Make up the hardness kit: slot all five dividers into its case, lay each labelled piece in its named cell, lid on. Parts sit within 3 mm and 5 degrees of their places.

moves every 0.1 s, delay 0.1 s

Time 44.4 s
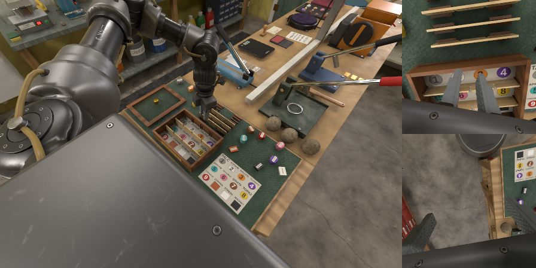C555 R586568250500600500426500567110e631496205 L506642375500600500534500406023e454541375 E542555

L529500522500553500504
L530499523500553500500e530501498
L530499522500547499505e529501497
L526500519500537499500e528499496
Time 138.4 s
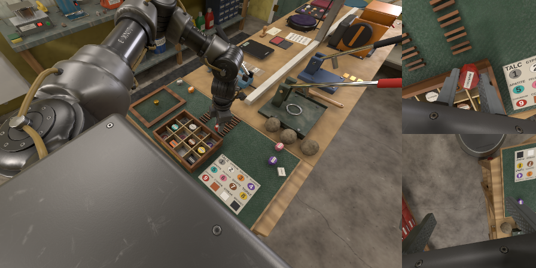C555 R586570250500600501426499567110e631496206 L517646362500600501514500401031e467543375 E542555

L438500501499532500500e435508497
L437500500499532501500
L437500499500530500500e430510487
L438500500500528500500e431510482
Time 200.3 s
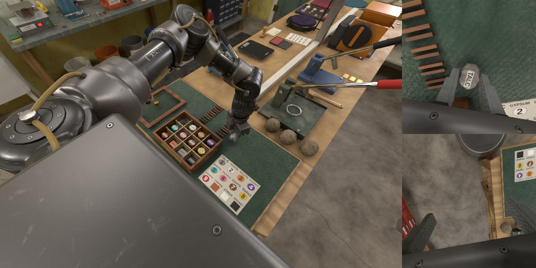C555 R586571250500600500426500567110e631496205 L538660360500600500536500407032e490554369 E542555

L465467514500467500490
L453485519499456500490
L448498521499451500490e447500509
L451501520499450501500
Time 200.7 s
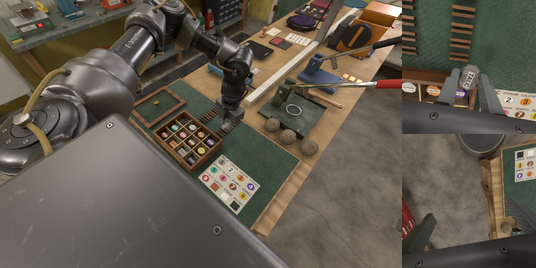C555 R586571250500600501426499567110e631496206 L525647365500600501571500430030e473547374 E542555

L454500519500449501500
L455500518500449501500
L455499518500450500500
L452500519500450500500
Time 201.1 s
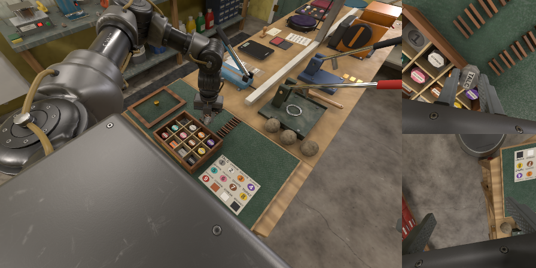C555 R586571250500600500426500567110e631496206 L506647373500600500600500494030e453548375 E542555

L450504520500452500500e453503494
L451509520500456500500e458503492
L466516514500468500500e472508493
L482520507501482501500e490511497
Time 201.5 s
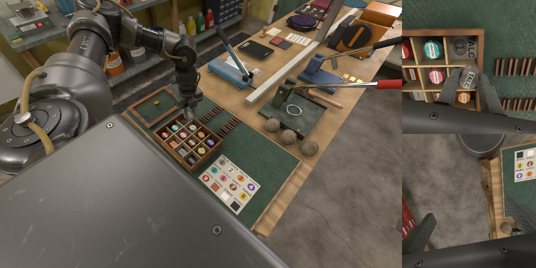C555 R587571250500600500426500567110e631496206 L486649381500600499581500558030e434550372 E542555

L495515502501492501500
L500506500
hold
hold
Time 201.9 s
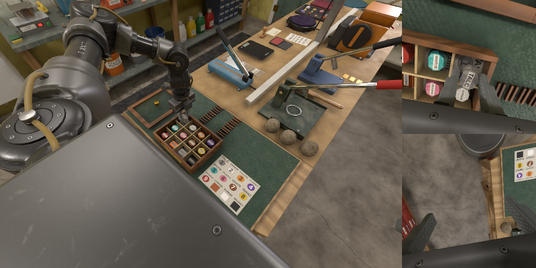C555 R586571250500600501426500567110e631496206 L481655383500600500570500572030e431553372 E542555

hold
L499503500500495500500
L498508501500490500500
L499513501500492500500
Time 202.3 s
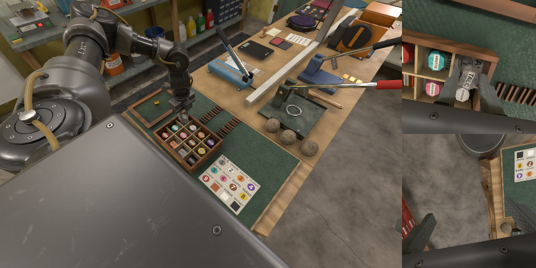C555 R587571250500600501426500567110e631496206 L481655383500600500568500573030e431554372 E542555

L500515500
L500514499
L499511500
L499507500
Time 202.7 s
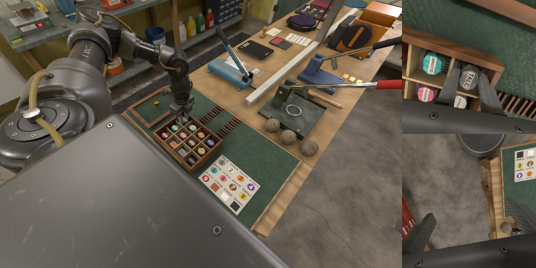C555 R586571250500600500426500567110e631496206 L481661383500600500563500578030e432557372 E542555

L500505500
L501502500500499500500
hold
hold
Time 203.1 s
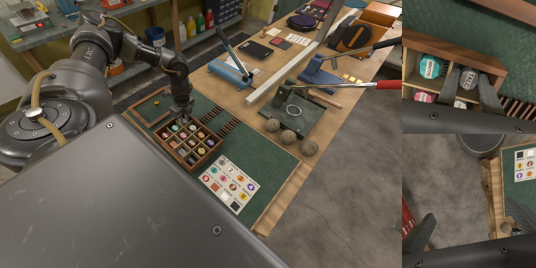C555 R587571250500600501426500567110e631496206 L481663383500600500563500578030e433558372 E542555

L500500499500500500510
L500500499500500500503
hold
hold
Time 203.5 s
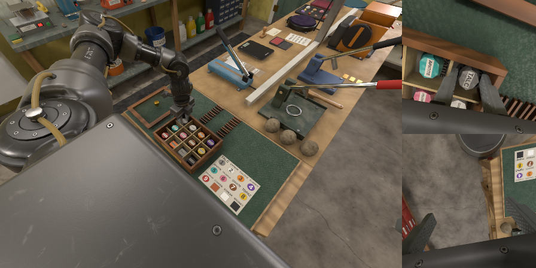C555 R586571250500600500426500567110e631496206 L481663383500600500562500578035e433558372 E542555

hold
hold
L500494500
L500487501
L499478501500499500500
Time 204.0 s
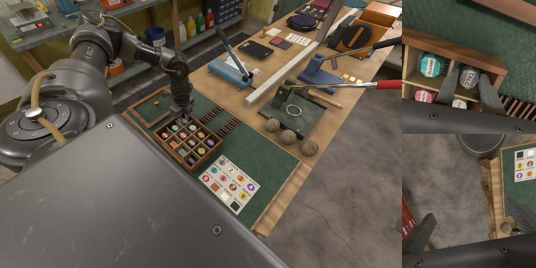C555 R586571250500600500426500567110e631496206 L481662383500600500562500578033e433558372 E542555

L496472502500495500503
L486469511500482500500
L473472522500467500506e474486492
L463483529500456500500e474491491
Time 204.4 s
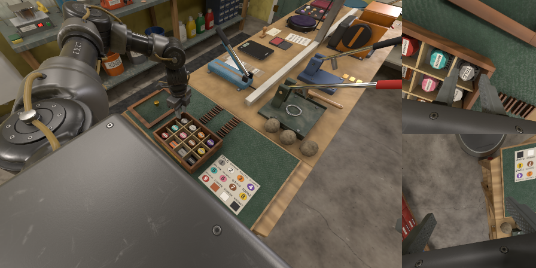C555 R586571250500600501426500567110e631496206 L477651386500600500548500588033e427553371 E542555

L460494532500452500508
L459499533500450500500
L460501533500452500511
L458500534500452500500
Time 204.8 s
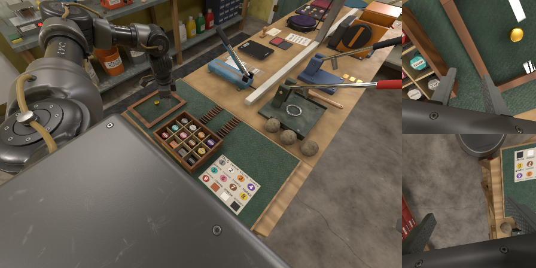C555 R587571250500600501426500567110e631496206 L461648399500600500482500598044e418551367 E542555

L459500533500456500500
L466499527500466500500
L474500521500478500500
L487500511501490501500
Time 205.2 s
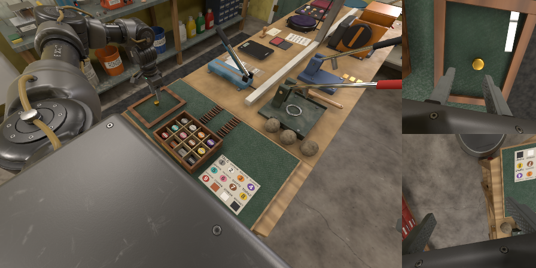C555 R587571250500600501426500567110e631496206 L446648411501600499433501574044e415553366 E542555

L496500504501496501500
hold
hold
hold
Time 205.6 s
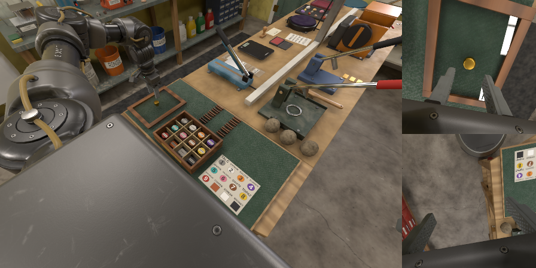C555 R586571250500600501426500567110e631496206 L443648413500600500428500570044e415553366 E542555

L499512500500501500490
L499524500e507506503
L499532500
L499532500
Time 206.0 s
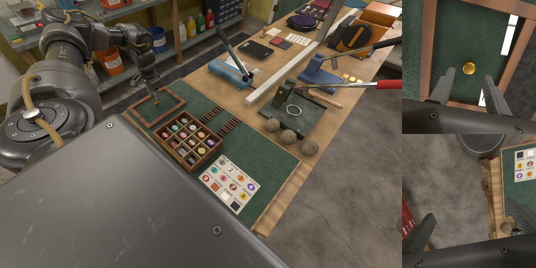C555 R587571250500600501426500567110e631496206 L443654413500600500429500570044e417554366 E542555

L499527499
L499519500
L500509500
hold
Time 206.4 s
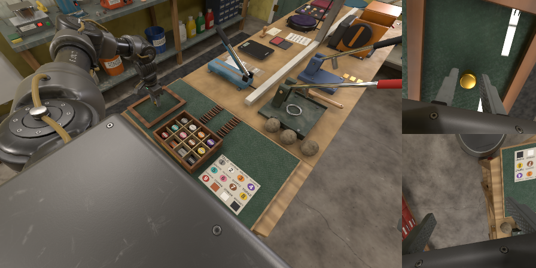C555 R587571250500600501426500567110e631496205 L443664413500600500429500570034e420559367 E542555

hold
hold
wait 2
L500500500500500500466
hold
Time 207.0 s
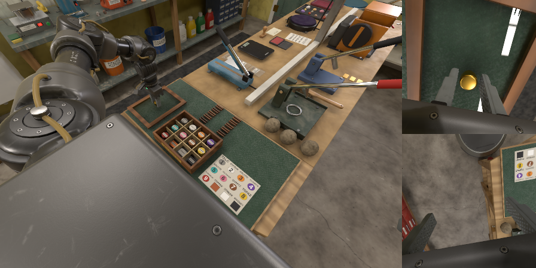C555 R587571250500600500426500567110e631496206 L443664413500600500429500570034e420559367 E542555

hold
hold
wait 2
L500489500
L500477499
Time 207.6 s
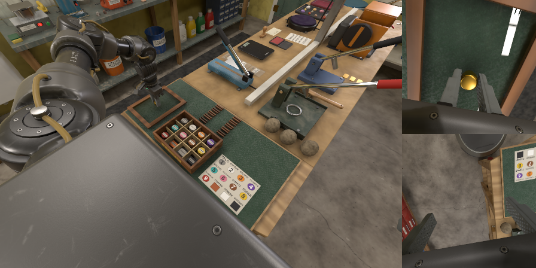C555 R586571250500600501426500567110e631496206 L443664413500600500429500570025e420560367 E542555

L502461498
L505452494500501500500
L516458480500506500500
L526472466500514500500
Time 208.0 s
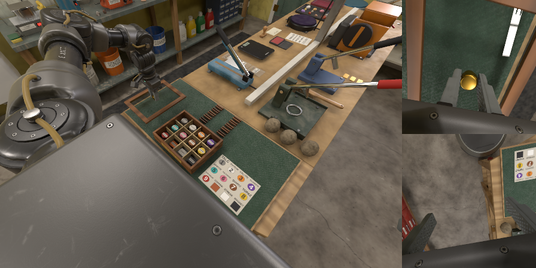C555 R587571250500600500426500567110e631496205 L444651412500600500429500571025e415554365 E542555

L533487457500525500500e491491496
L535495456499533500500
L534499457499538500500
L532500458499540500500
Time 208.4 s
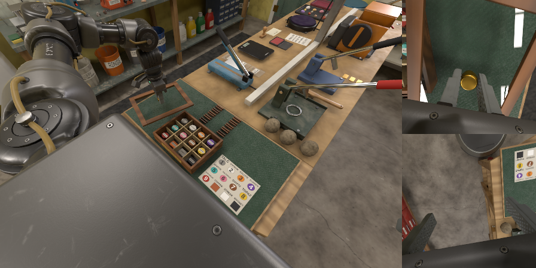C555 R587571250500600500426500567110e631496206 L456644397500600501454499589025e411550364 E542555

L531499460499539499500
L531499460499540499500
L531499461500540500500
L532499460500539500500e524498511
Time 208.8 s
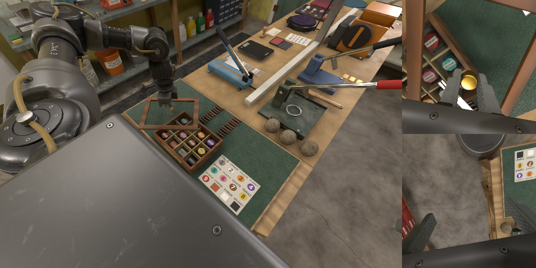C555 R587571250500600500426500567110e631496206 L468644381500600500509500600025e415551366 E542555

L534500457500537500500e532497513
L534500457499534500500
L527506464499525500500
L519510475499515500500
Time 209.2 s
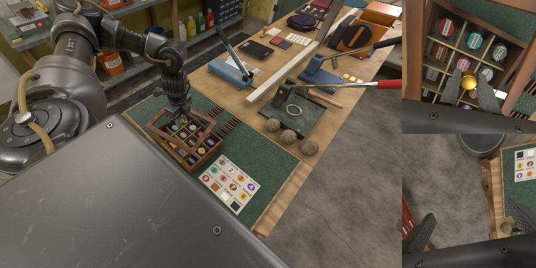C555 R586571250500600500426500567110e631496205 L482644364500600500559500581025e427550371 E542555

L508509488500506500500
L502503496
hold
hold
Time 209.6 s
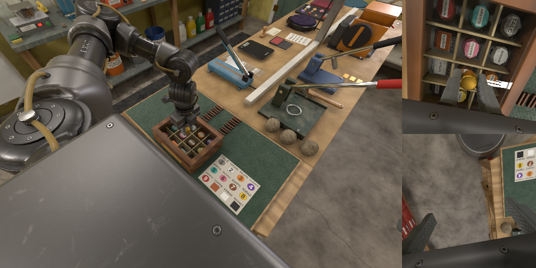C555 R586571250500600500426500567110e631496205 L487647357500600500570500572025e434552373 E542555

hold
L498502500500500501500
L496505500500501502500
L496507500500501503500
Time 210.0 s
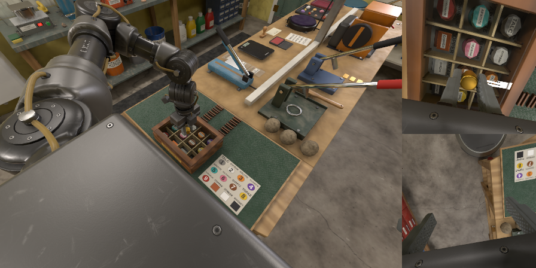C555 R586571250500600501426500567110e631496206 L486648357499600500570500572025e434553373 E542555

L498505500
L500503499
L501501499
L503500499
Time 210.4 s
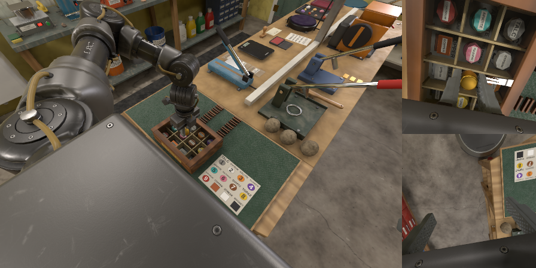C555 R587571250500600500426500567110e631496205 L486650357497600500570502571025e436554373 E542555

L505500500
L504501500500500499500
L502502500500500498500
L500502499
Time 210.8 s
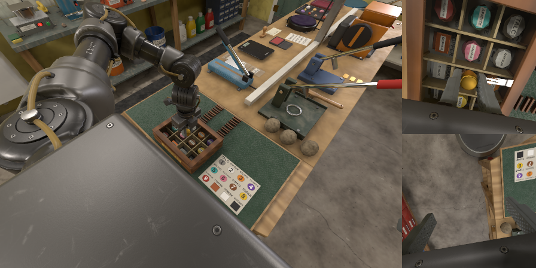C555 R587571250500600500426500567110e631496206 L487651357497600500570502571025e437555373 E542555

L500502499500499498500
L499502499
L500502500500500499500
L500501499
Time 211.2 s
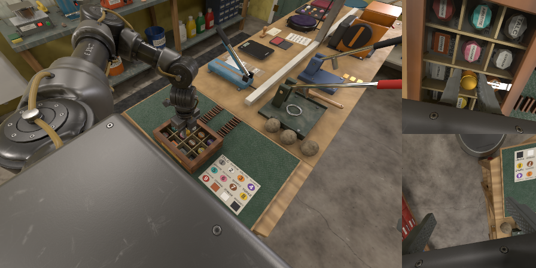C555 R587571250500600500426500567110e631496205 L487652357499600500570501571025e435555373 E542555

hold
L500500500
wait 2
L500501500500500500520
hold
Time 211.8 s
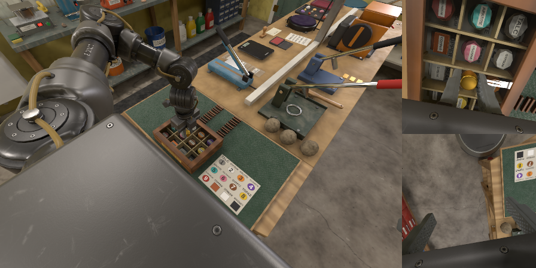C555 R587571250500600501426500567110e631496206 L486653357500600500570500571025e435556373 E542555

hold
hold
hold
hold
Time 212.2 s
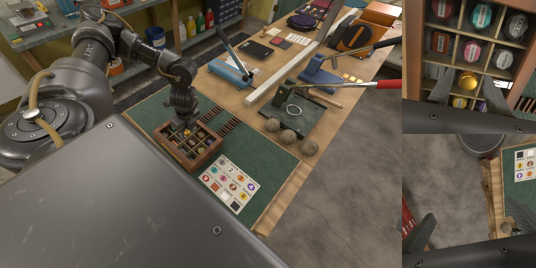C555 R586571250500600500426500567110e631496206 L486653357500600500570500571045e435556373 E542555

L499491499500500500503
L499475499
Re500500501 L494458496500500500540e488474498
L486446491500500500540e481462495
